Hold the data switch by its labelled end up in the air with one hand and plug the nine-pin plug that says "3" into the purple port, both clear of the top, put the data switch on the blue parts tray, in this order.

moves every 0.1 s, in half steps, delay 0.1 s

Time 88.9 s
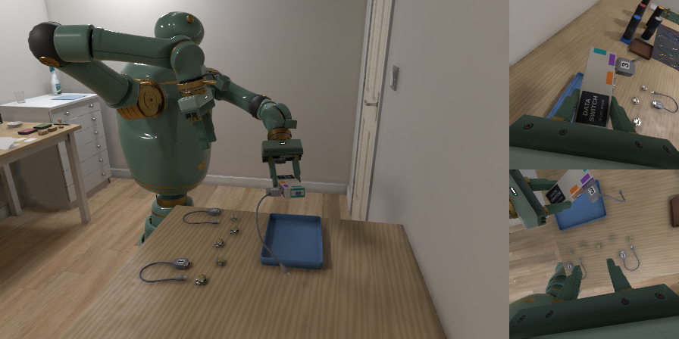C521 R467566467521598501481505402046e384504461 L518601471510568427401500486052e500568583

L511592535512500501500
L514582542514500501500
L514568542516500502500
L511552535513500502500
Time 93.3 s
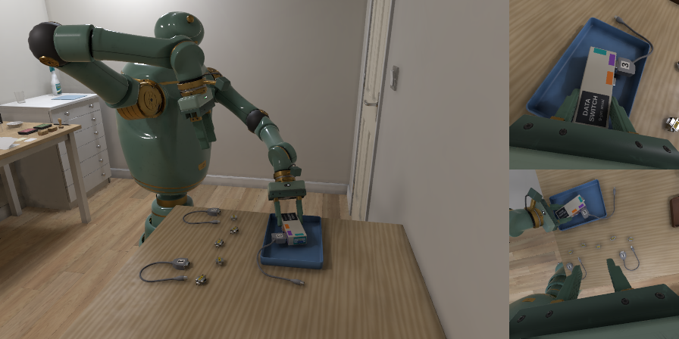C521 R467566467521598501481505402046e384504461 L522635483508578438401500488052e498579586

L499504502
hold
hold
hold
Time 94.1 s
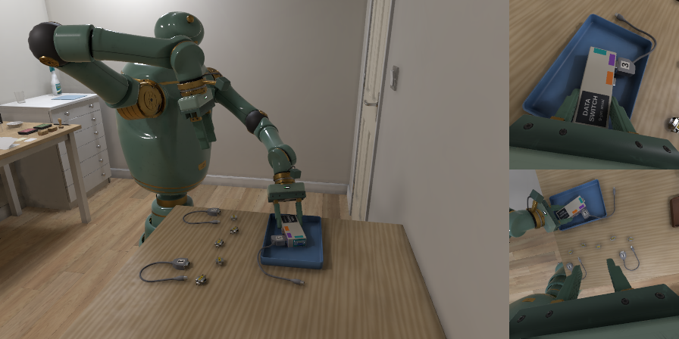C521 R467566467521598501481505402046e384504461 L522636484508578438401500487052e498580586

L500498500500500500520
hold
hold
hold
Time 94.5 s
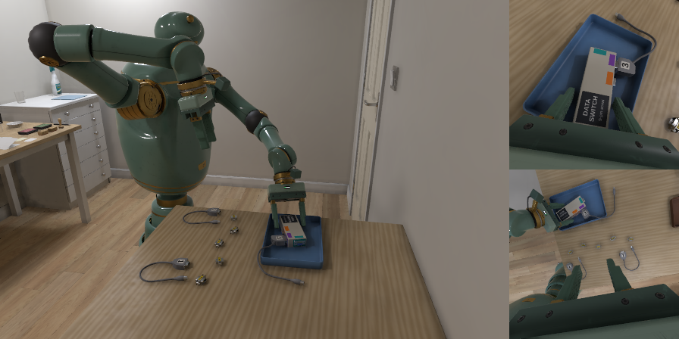C521 R467566467521598501481505402046e384504461 L522636483508578438401500487072e498579586

hold
L498484513
L497464532
L492446556
L482434576
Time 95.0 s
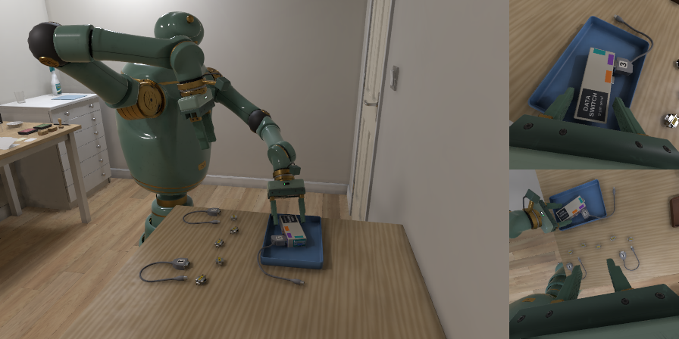C521 R467566467521598501481505402046e384504461 L521631488508578438401501487072e505579595

L474434587
L473438589
L477450577
L481462560
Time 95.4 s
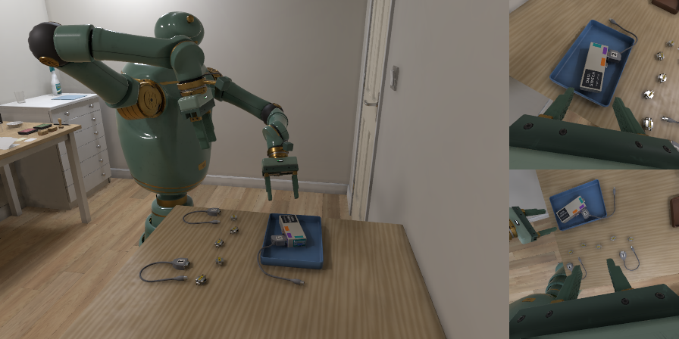C521 R467566467521598501481505402046e384504461 L516618505509578438401501487072e516576613

L487478535
L495490514
hold
hold
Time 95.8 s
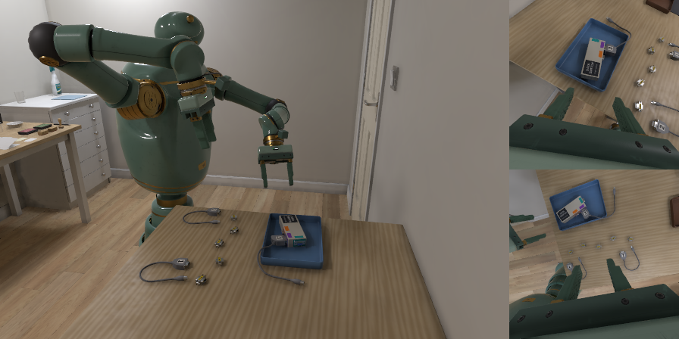C521 R467566467521598501481505402046e384504461 L514614511508578438401501487072e518574617

hold
hold
hold
hold
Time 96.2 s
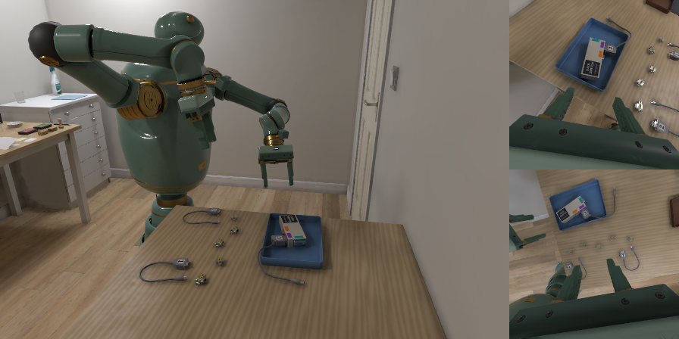C521 R467566467521598501481505402046e384504461 L515614511508578438401500487072e518574617

hold
hold
hold
hold
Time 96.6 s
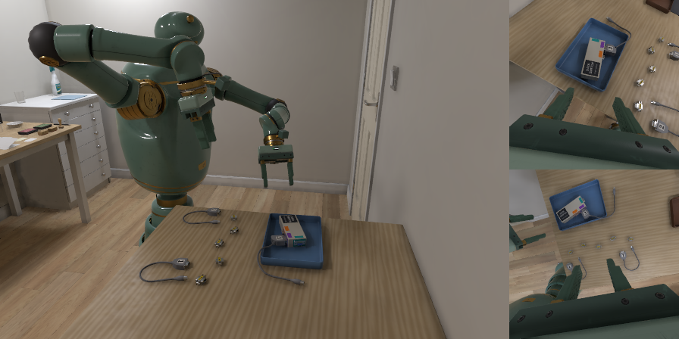C521 R467566467521598501481505402046e384504461 L515614511508578438401500487072e518574617

done
